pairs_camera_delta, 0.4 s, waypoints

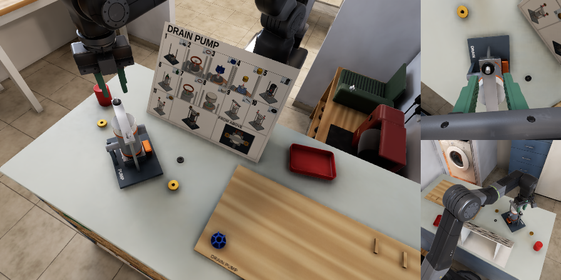R -233 -124 588, -8 59 80, 90 -30 31, 34. Base. Camera 646, 9 -59 -80

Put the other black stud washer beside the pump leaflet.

position x=-8 y=+5 z=+10 rotation rx=+0.0 ry=-0.3 rz=+0.2 | base forward=+0 left=+0 turn_left=+0.0
